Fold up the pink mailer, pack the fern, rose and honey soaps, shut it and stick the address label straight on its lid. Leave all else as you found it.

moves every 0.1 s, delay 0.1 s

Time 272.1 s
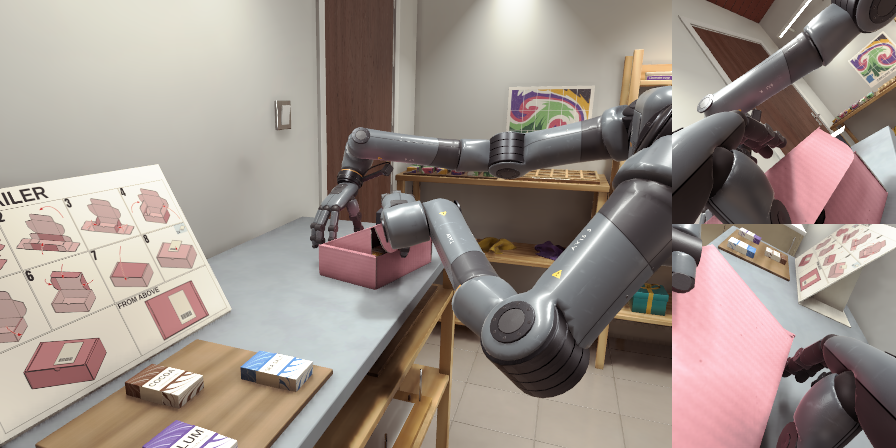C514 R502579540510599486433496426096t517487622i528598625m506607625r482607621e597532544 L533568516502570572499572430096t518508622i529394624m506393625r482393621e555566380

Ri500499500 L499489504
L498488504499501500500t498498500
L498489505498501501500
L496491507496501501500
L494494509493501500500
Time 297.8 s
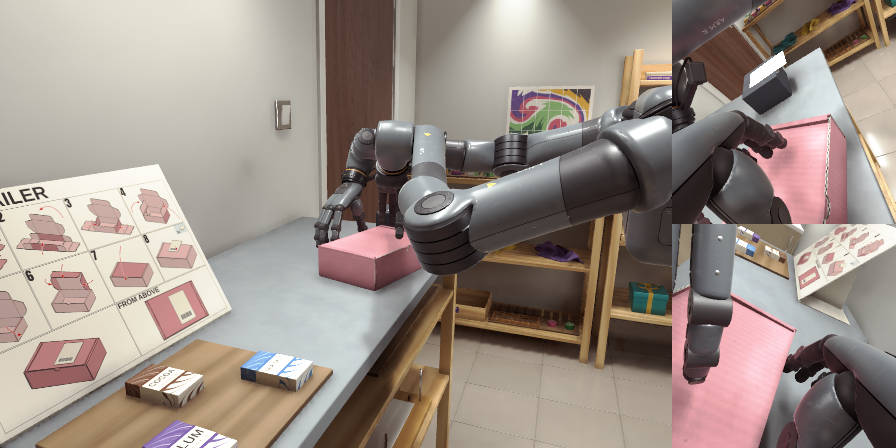C514 R505579541509599487432496427096t517487622i529601624m506607625r482607621e601533547 L531567520500600500493500400096t517513622i529395624m506393625r482393621e535542410

hold
Ri500498501
Ri500497501
hold
Ri500497501
hold
Ri500498500
Ri500498500
Ri500499500
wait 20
Ri500499500
hold
hold
hold
hold
hold
hold
hold
Ri500499501
hold
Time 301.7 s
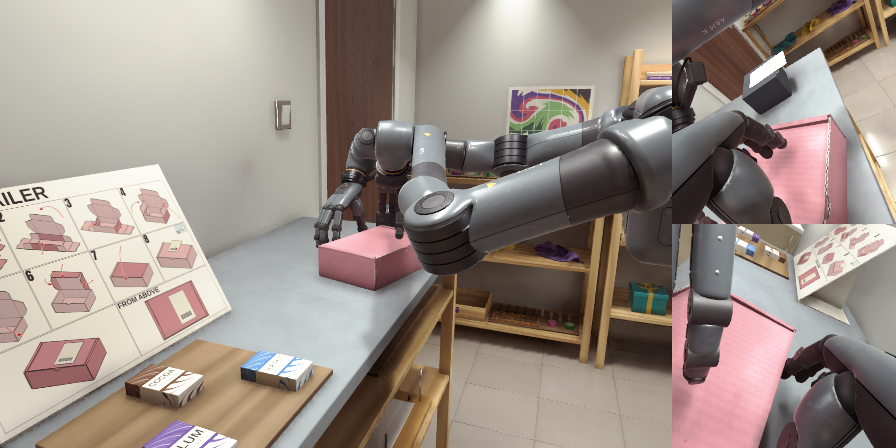C514 R505579541509599487432496427096t517487622i528596626m506607625r482607621e601533547 L531567520500600500493500400096t517513622i529395624m506393625r482393621e535542410

hold
Ri500499500
Ri500500499
Ri500502499
Ri500501500
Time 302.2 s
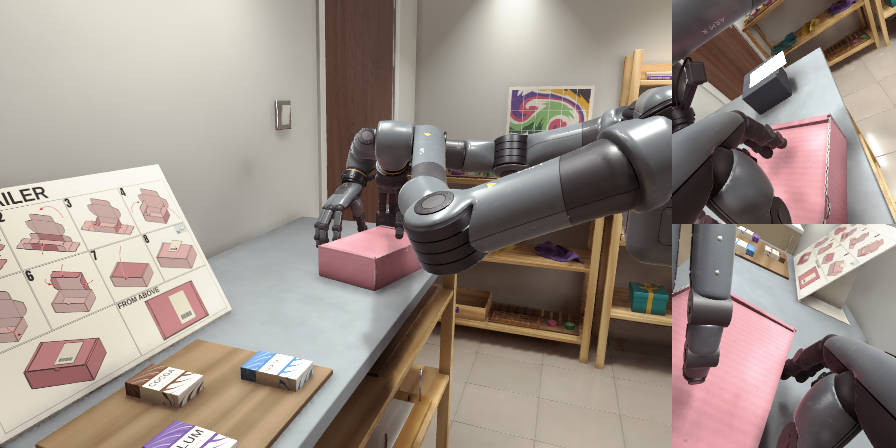C514 R505579541509599487432496427096t517487622i528595626m506607625r482607621e601533547 L531567520500600500493500400096t517513622i529395624m506393625r482393621e535542410

Ri500500501
Rt500505502i500498501m500499500r500499500 L500500499t500495502i500501501m500501500r500501500
R498491504500504500500t500513502i500495500m500494500r501493500 L494498487500505500500t500487502i499507501m500507500r501507500
R495479509500510500500t500518502i499494499m500488500r501488500 L485494471500513500500t500486502i499512501m500512500r501512500
R500471513500514500500i500496498m500488500r501489500 L479492463500516499500i499513500m500512500r501511500
